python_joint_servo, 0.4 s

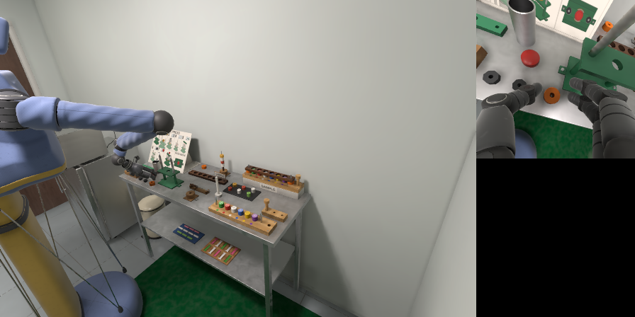R joints 76 17 -121 122 -62 -69 -112, 570 42 914, 62 16 -77, 46 -87 20, 48, tips 0 -36 176, 15 35 178, -15 34 178. Torso joints 909. Base. Camera 197 -1515 1702, 53 73 -43, 79 -61 -8
arm.servo_j([1.327, 0.297, -2.119, 2.136, -1.089, -1.210, -1.955])
arm.gripper.move(0.048)
arm.move_thumb(0.000, -0.036, 0.176)
arm.move_index(0.015, 0.035, 0.178)
arm.move_middle(-0.015, 0.034, 0.178)
torso.move(0.909)
base.move(0.000, 0.000, 0.000)

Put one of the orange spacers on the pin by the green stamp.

arm.servo_j([1.330, 0.300, -2.125, 2.136, -1.070, -1.209, -1.969])
